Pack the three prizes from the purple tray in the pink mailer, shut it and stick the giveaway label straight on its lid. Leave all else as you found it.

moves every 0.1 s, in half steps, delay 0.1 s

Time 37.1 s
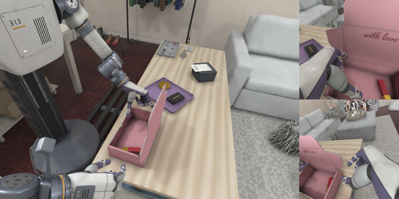C543 R487616309524562575595500470018t515524625i515570626m506544574r490540566l479539560e371578285 L503633376516580443403501474071t515511623i515395624m506457574r490459566l478461559e457631471

L531498610496482498500e481494591
L533500610494482498500e480490593
L537504608494482496500e479486591
L542506604496482496500e479480585
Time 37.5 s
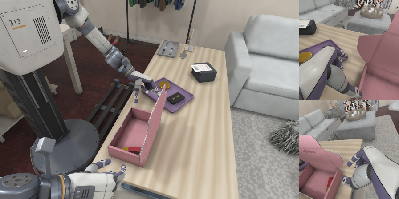C543 R487617309524562575595500470018t515524625i515570626m506544574r490540566l479539560e371578285 L511633401526578442408501461070t515511623i515395624m506457574r490459566l478461559e454630490

L550510599496482498500e480476575
L560512595494482498500e482474567
L566516592494482498500e486476559
L569518588496482498500e489478547
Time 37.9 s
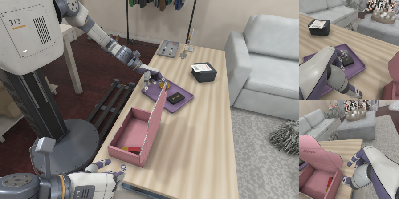C543 R487616309524562575595500470018t515524625i515570626m506544574r490540566l479539560e371578285 L522635421534575443414501450070t515511623i515395624m506457574r490459566l478461559e450625506

L573520584496482498500e492480537
L575522582494482496500e494482528
L558518565496486498500
L530508534
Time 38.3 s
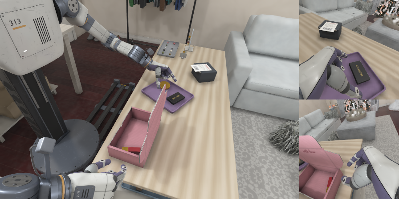C543 R487616309524562575595500470018t515524625i515570626m506544574r490540566l479539560e371578285 L537639438542572445420500440070t515511623i515395624m506457574r490459566l478461559e448621515

hold
L500500498
hold
hold
